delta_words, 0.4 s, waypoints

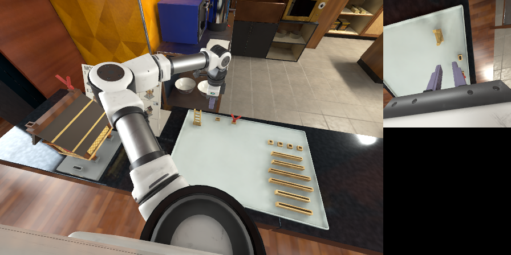R 95 486 520, -1 100 1, 25 -1 97, 24. Base. Head 8 52. Camera 651, 0 79 61, 100 0 0

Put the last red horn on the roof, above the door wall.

R right 140 down 78 away 14 tipaway 0 B500500500
